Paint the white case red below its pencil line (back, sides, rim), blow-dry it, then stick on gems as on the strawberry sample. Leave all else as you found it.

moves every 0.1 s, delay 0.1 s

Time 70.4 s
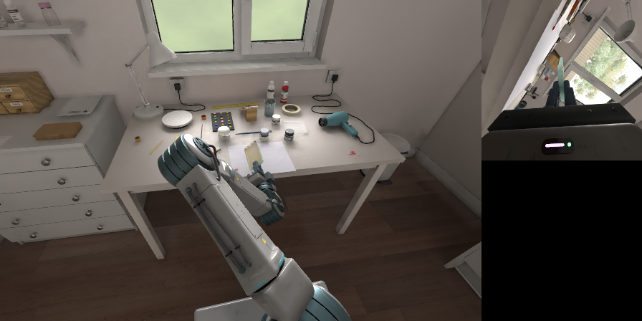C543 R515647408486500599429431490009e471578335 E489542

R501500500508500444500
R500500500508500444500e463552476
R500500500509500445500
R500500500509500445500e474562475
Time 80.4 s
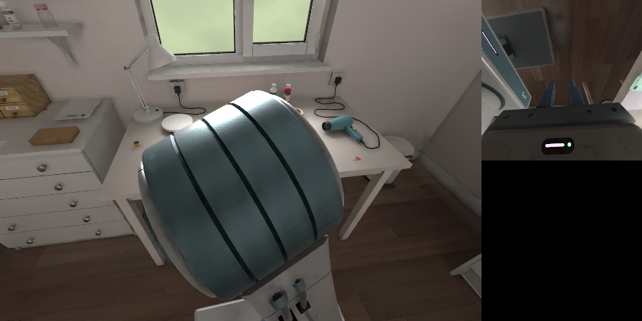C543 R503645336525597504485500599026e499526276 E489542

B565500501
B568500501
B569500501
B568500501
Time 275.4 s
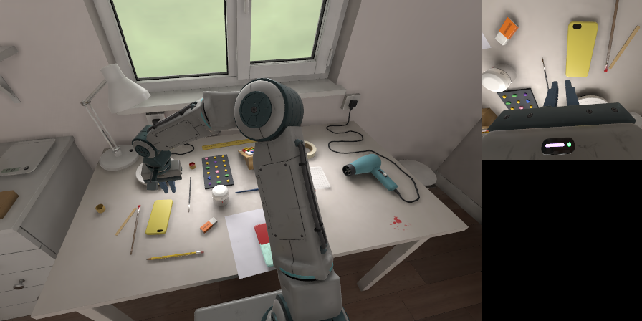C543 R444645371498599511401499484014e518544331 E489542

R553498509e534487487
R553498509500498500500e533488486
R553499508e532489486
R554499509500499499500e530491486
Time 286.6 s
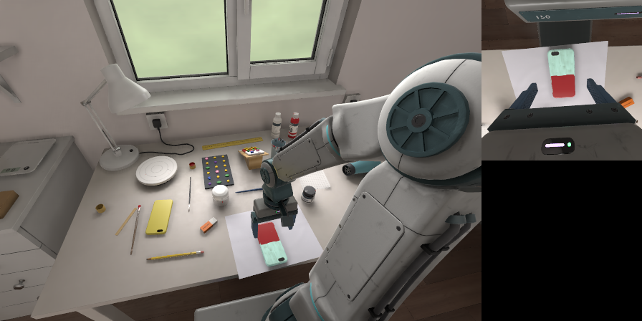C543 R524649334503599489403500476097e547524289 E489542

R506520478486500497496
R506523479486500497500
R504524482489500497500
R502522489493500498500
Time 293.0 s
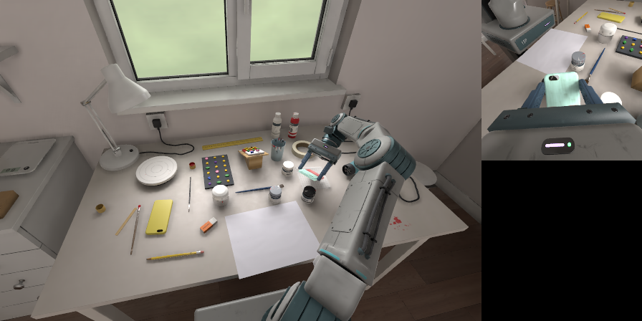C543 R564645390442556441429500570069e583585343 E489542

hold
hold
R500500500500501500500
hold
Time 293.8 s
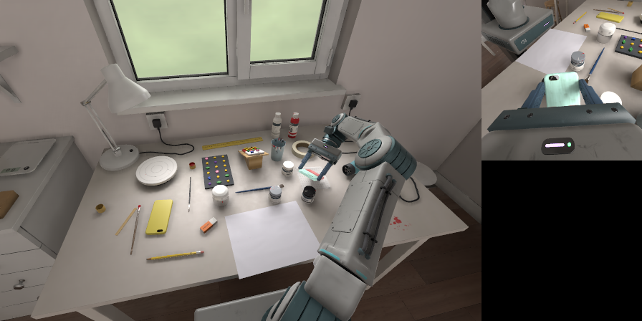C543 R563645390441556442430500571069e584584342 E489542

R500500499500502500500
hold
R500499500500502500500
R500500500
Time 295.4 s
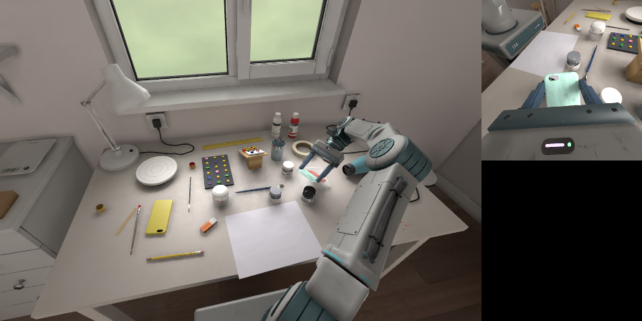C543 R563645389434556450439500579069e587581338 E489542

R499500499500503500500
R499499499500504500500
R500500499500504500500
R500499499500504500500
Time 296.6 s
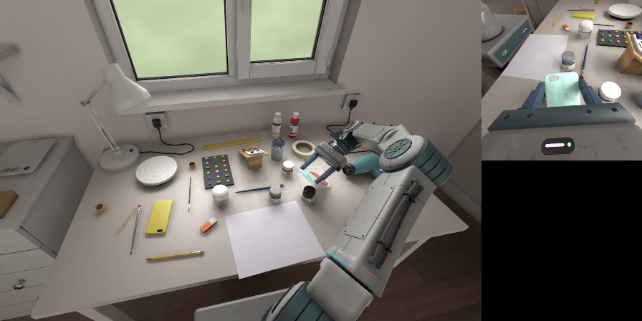C543 R563645389427556461453500588069e591577332 E489542

R500500499500504500500
R500500499500504500500
R500500499500504500500
R500500500500504500500
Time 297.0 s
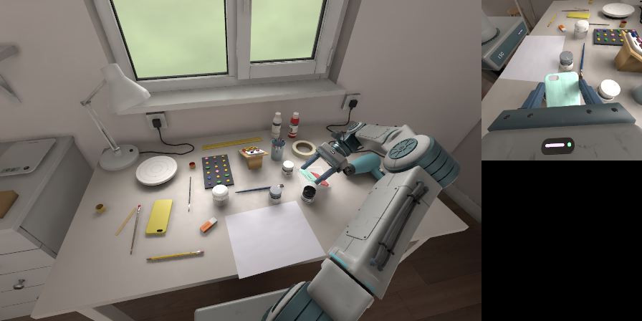C543 R563645388425556465458500591069e592575330 E489542

R500500499500504500500
R500500499500504500500
R501500499500504500500
R501499500500504500500
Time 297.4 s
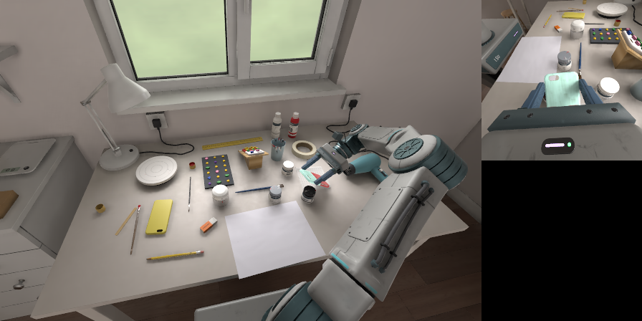C543 R563645388423556470464500593069e592574328 E489542

R501500500500504500500
R500500500500504500500
R500500499500504500500
R500499499500504500500
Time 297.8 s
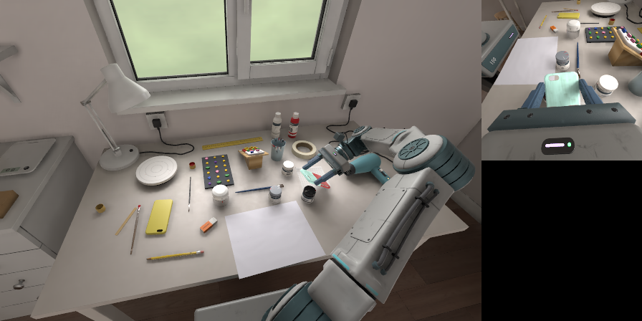C543 R563645388421556474469500595069e593572327 E489542

R501500499500504500500
R501500500500504500500
R501500500500504500500
R500500500500503500500
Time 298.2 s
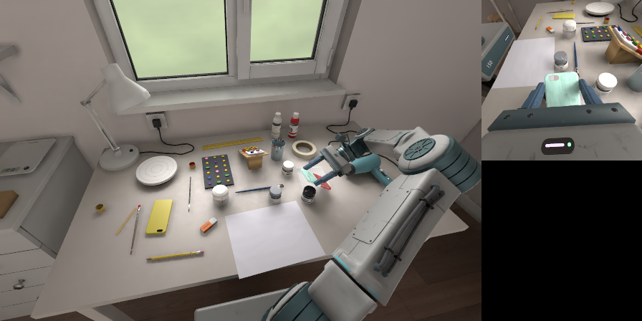C543 R564645388420556479475500597069e594571324 E489542

R500500499500503500500
R500500500500504500500
R501500500501504500500
R501500499500503500500
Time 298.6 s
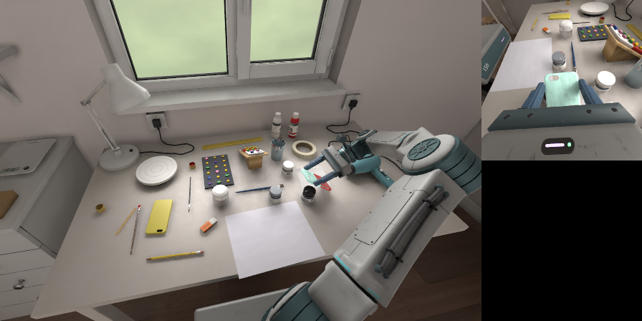C543 R564645388419556483480500598069e594570323 E489542

R500499499500503500500
R500499500500503500500
R501500500500503500500
R501501500500503500500
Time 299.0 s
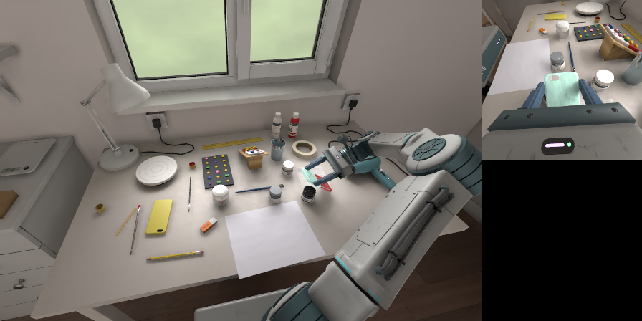C543 R564645388418556487484500599069e595568321 E489542

R501500499500503500500
R500499499500503500500e503498494
R500499500500503500500e503499495
R501500500500502500500
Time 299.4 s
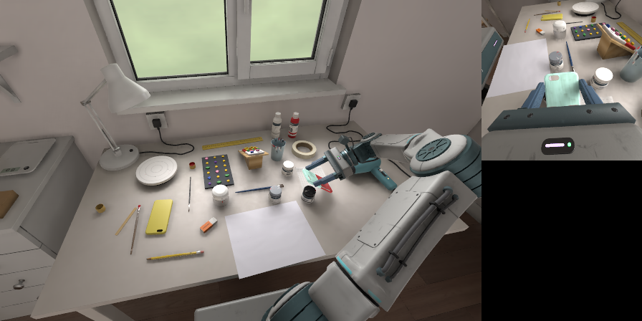C543 R564645387417556491489500599069e596567319 E489542

R500500500500502500500
R500500500500502500500
R501500500500502500500
R501500500500502500500
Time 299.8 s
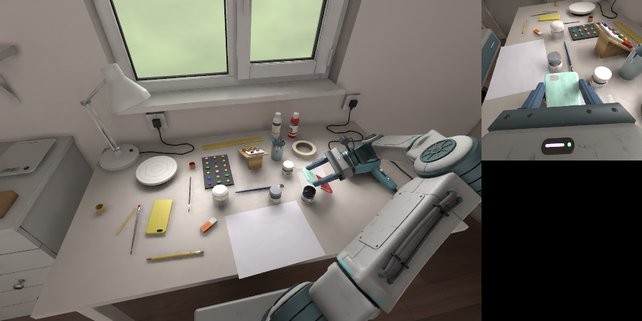C543 R564645387417556493492500600069e596567318 E489542

R501500500500502500500
hold
R500499500500501500500
R500499499500502500500
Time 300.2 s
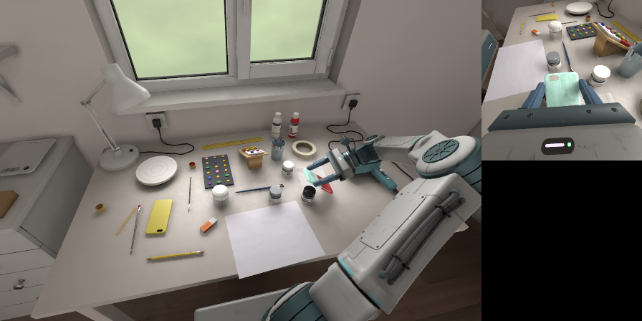C543 R565645387417556495495500600069e596566317 E489542

hold
hold
hold
R500500500500501500500
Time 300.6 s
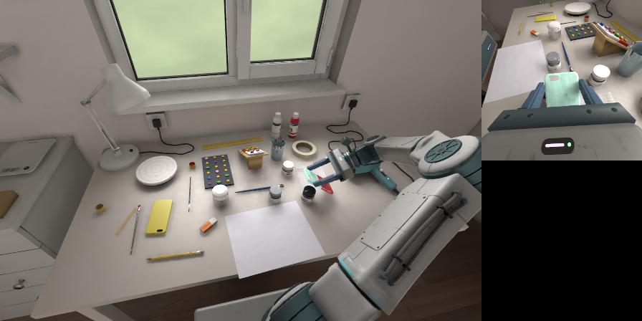C543 R565645387417556497496500600069e596566316 E489542

hold
hold
hold
hold
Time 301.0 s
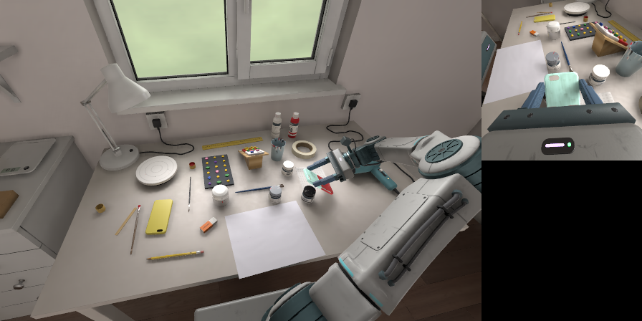C543 R565645387417556498497500600069e596565316 E489542

hold
hold
hold
hold
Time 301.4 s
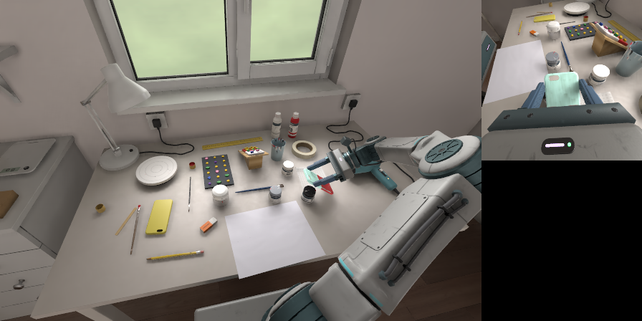C543 R565645387417556498497500600069e596565316 E489542

hold
R500500500500499500500
hold
R499500501500499500500
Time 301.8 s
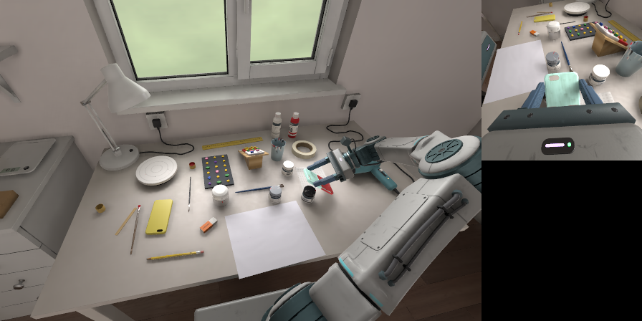C543 R565645387417556497497500600069e596566316 E489542

R499500500500498500500
hold
R500500500500498500500
R499500500
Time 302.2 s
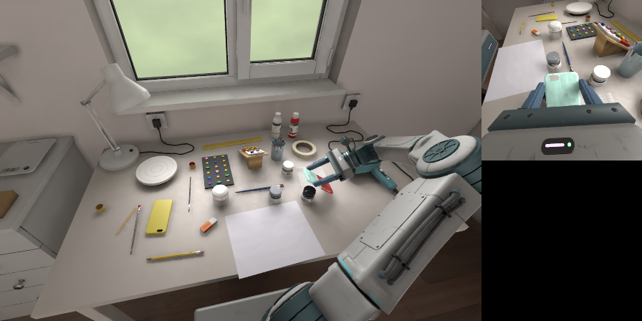C543 R565645387417556496495500600069e596566317 E489542

R499500500500498500500
hold
R500500501500498500500
R500500501500498500500
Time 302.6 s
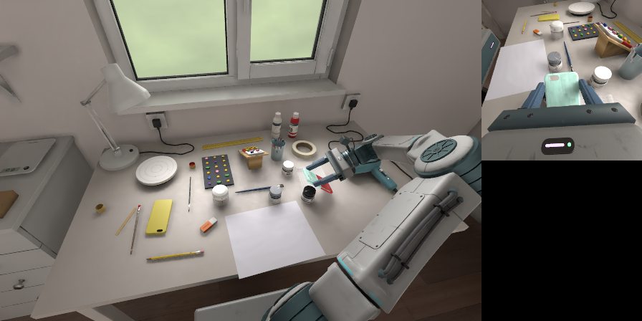C543 R565645387417556493492500600069e596567318 E489542

R499500500500497500500
R499500499500497500500
R499500500500497500500
R499500501500498500500
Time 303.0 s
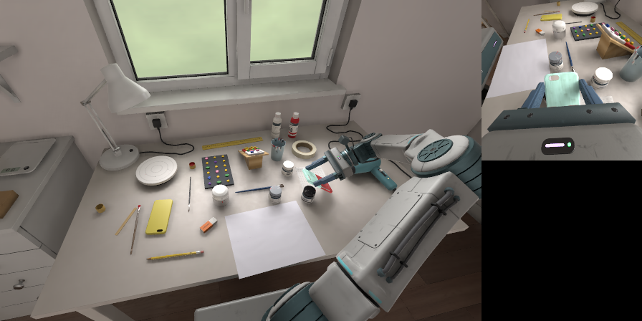C543 R564645387417556490488500599069e596568319 E489542

R499500501500497500500
R499500500500497500500
R500500500500497500500
R500499500500497500500
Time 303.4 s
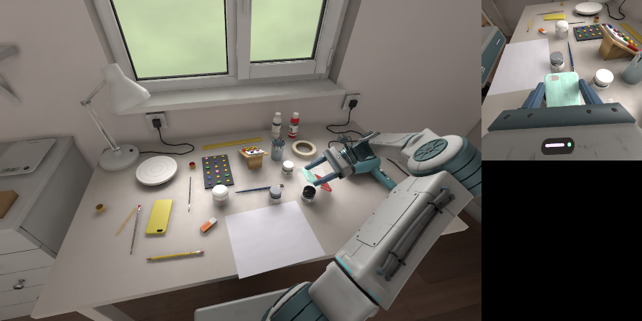C543 R564645388418556487484500599069e595569321 E489542

R499499500500497500500
R499500500500497500500
R499500500500496500500
R499500501500496500500
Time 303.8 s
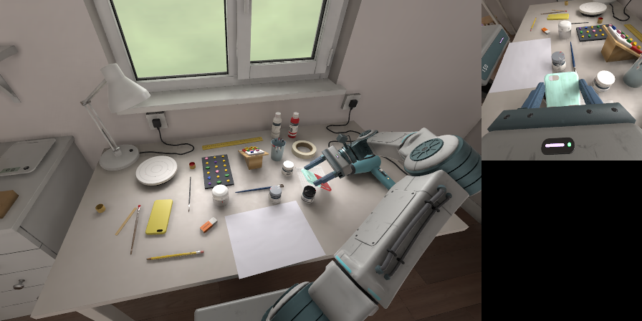C543 R564645388419556484480500598069e595570322 E489542

R499500501500496499500
R500500500500496500500
R500500500500496500500
R500500500500496500500
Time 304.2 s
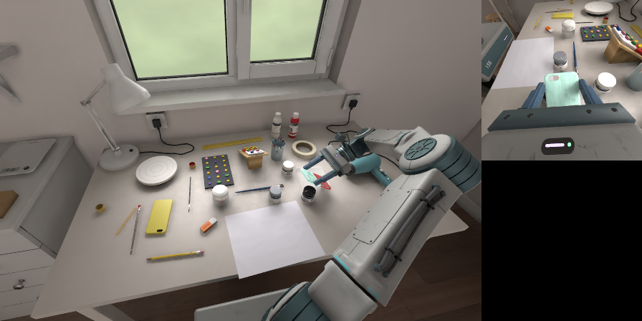C543 R564645388420556479474500597069e594571325 E489542

R499500500500496500500
R499500500500496500500
R500500501500497500500
R500500501500496500500
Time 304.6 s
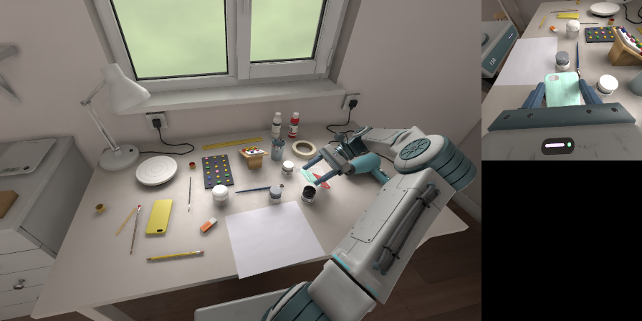C543 R563645388421556474468500595069e593573327 E489542

R499500500500496500500
R499500500500496500500
R500499500500496500500
R500500501500496500500
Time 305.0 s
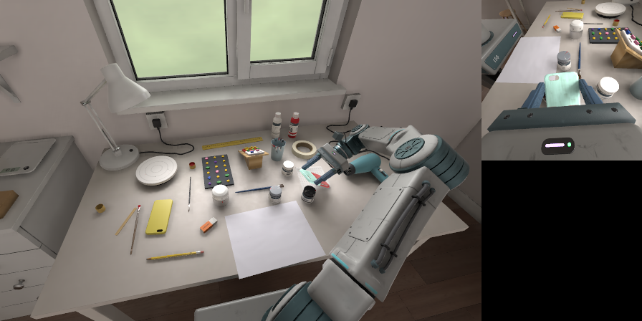C543 R563645388423556470464500593069e592574328 E489542

R499500501500496500500
R499500500500496500500
R500500500500496500500
R500500501500496500500
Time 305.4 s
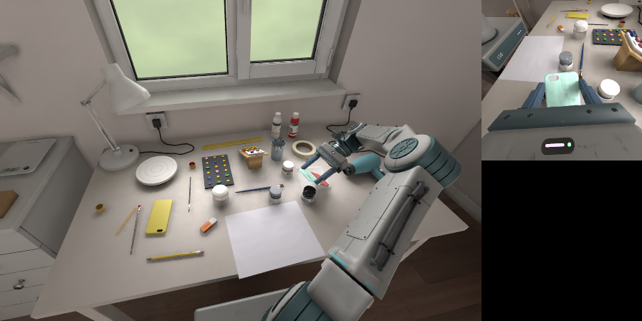C543 R563645388425556465458500591069e591575331 E489542

R500500501500496500500
R500500501500496500500
R500500500500496500500
R500500500500496500500
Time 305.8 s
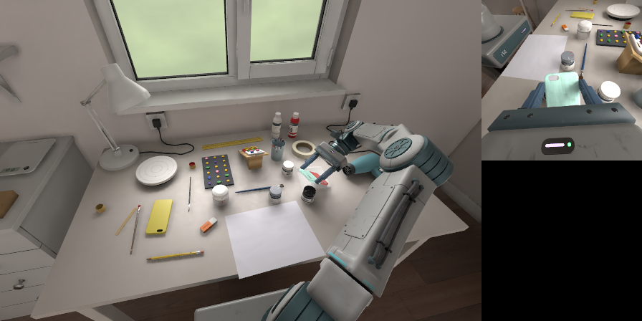C543 R563645389427556461453500588069e590577333 E489542

R500500501500496500500
R500500501500496500500
R500500501500496500500
R500500500500496500500
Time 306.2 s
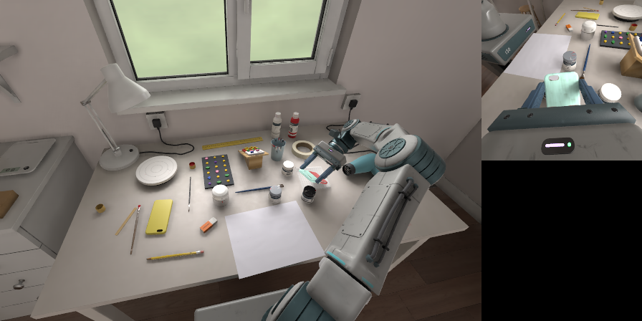C543 R563645389429556457448500585069e589578335 E489542

R500500500500496500500
R500500501500496500500
R500500501500496500500
R500500500500497500500
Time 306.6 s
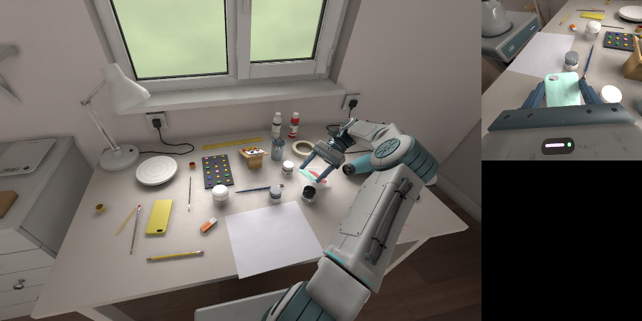C543 R563645389432556452442500582069e588580337 E489542

R500499500500497500500
R500499501500497500500
R500500501500497500500
R500500500500497500500
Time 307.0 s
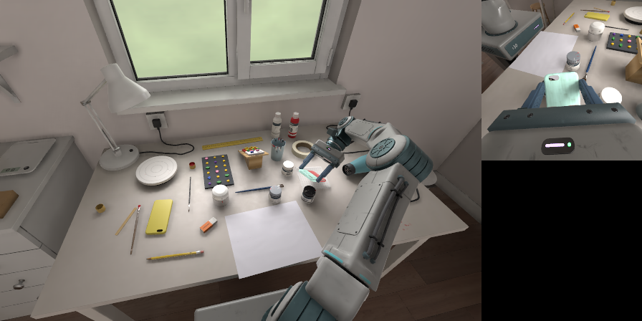C543 R563645389434556450439500579069e587581338 E489542

R500500500500497500500
R500500501500497500500
R500500501500497500500
R500500501500497500500
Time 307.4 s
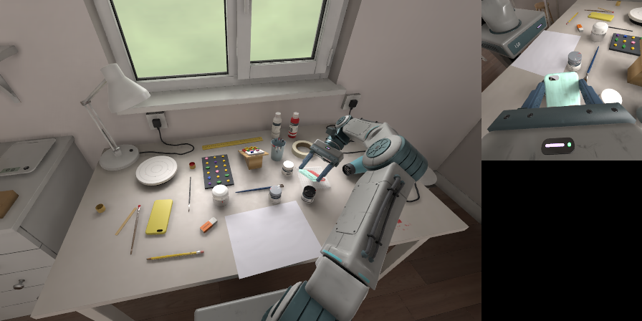C543 R563645390437556446435500576069e585582340 E489542

hold
R501500500500498500500
R501500500500498500500
R500500500500497500500
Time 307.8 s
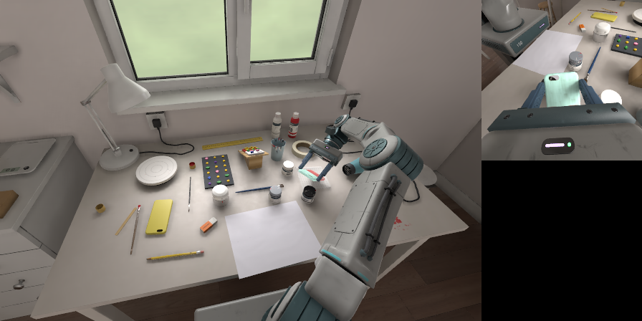C543 R563645390438556445433500575069e585583341 E489542

hold
R500500501500498500500
R500500501
R500500501500499500500
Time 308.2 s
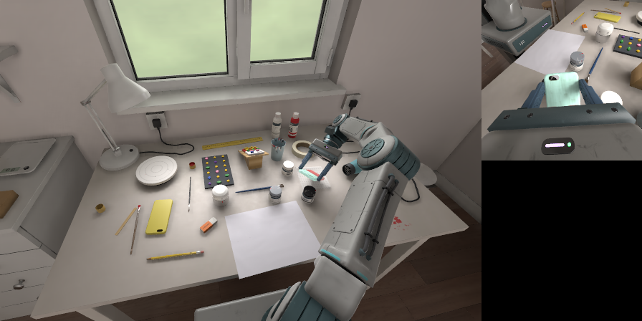C543 R564645390440556443431500572069e584584342 E489542

R500499500500499500500
R500500500500498500500
hold
hold
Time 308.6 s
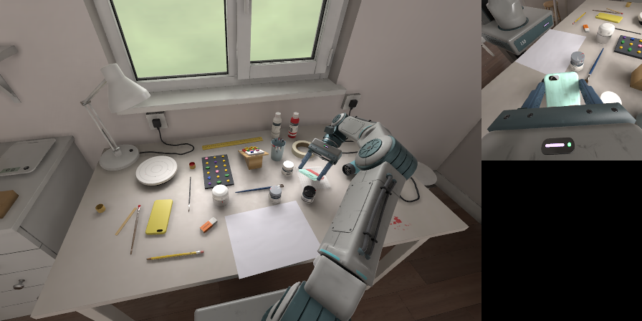C543 R564645390441556441430500571069e583584343 E489542

hold
hold
hold
R500499500500499500500
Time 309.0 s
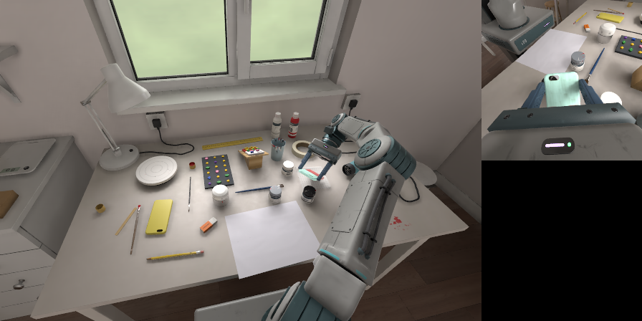C543 R564645390441556441429500571069e583585343 E489542

hold
R500500500
hold
hold
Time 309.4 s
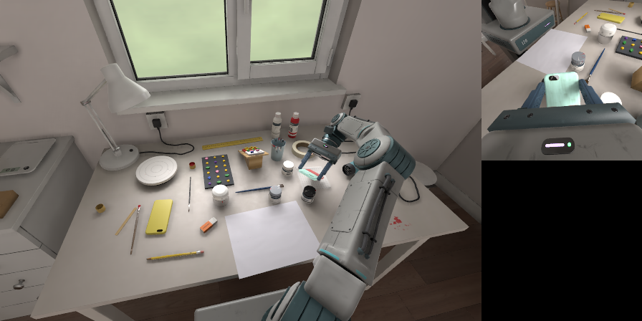C543 R564645390442556441428500570069e583585343 E489542

hold
hold
hold
R500500500501501500500
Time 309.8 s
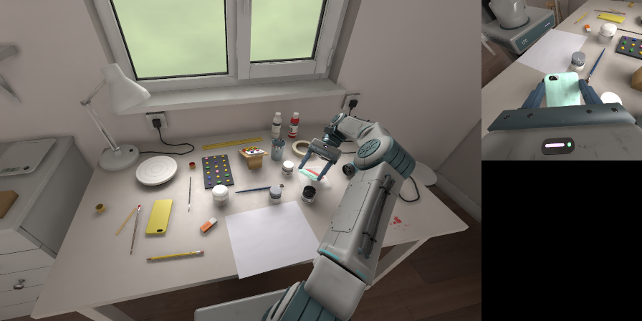C543 R564645390442556441429500570069e583585343 E489542

Re504500497
R500500500500501500500
R500500500
R499499500500501500500
